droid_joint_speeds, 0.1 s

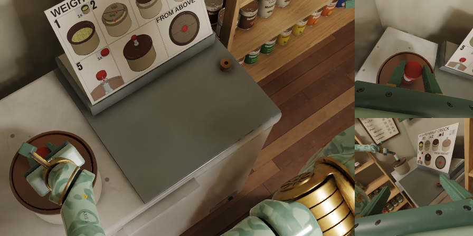R joints -12 27 19 122 -105 89 -76, 349 -224 1178, 39 90 -21, 88 -43 -19, 110. L joints 21 94 -48 101 51 -24 -118, 454 571 1128, 73 13 -67, 19 -98 1, 38. Torso joints 520. Base. Camera -6 522 2133, 34 -23 -91, -52 -85 2

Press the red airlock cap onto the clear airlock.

[0.01, 0.00, -0.01, -0.01, -0.01, 0.00, 0.01, 0.00, -0.01, -0.11, 0.00, -0.09, -0.04, 0.00, -0.04, 0.75, 0.000, 0.000, 0.000, 0.00]
